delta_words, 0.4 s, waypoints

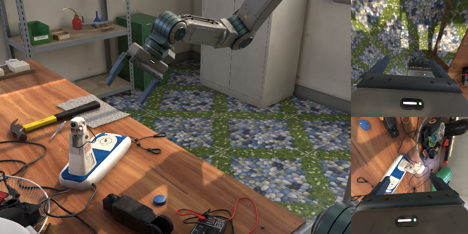R -136 409 983, -58 77 -25, -67 -63 -40, 110. L 207 545 346, 0 100 0, -65 0 76, 110. Camera 686, 0 45 89, 100 0 0

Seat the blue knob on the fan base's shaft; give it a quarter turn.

R right 37 down 46 near 17 cw 22 tipright 25 L down 1
